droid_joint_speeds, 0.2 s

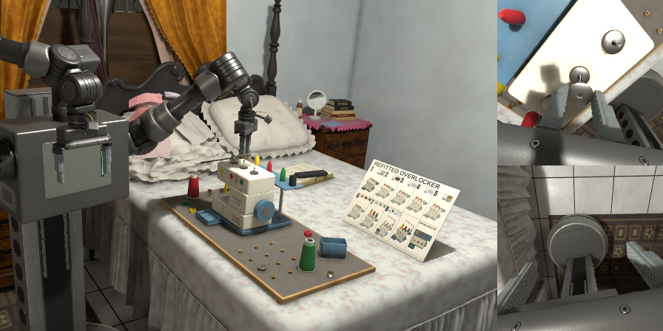R joints 161 14 -123 117 -44 56 -164, 371 -110 1119, 0 0 -100, 0 -100 0, 110. L joints 136 24 76 110 67 36 -38, 189 659 1008, 0 0 -100, 31 -95 1, 30. Torso joints 601. Base. Camera 1430 -672 1529, -64 70 -30, 72 69 7

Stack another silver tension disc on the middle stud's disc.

[0.01, 0.02, 0.00, 0.02, 0.00, -0.01, 0.00, 0.00, -0.20, 0.11, 0.15, 0.16, -0.06, -0.29, -0.14, 0.99, 0.001, 0.000, 0.000, 0.00]
